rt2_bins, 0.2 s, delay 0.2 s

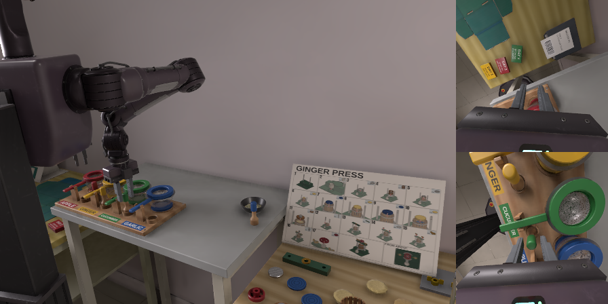R 269 -99 87, 0 0 -100, 89 -46 0, 34. L 502 245 112, 0 0 -100, 68 -74 0, 24. Base. Camera -748 -776 636, 91 26 -33, 25 -97 -7

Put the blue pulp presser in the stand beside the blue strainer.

0 139 114 154 124 131 131 161 128 128 128 128 128 128 200 128 128 128
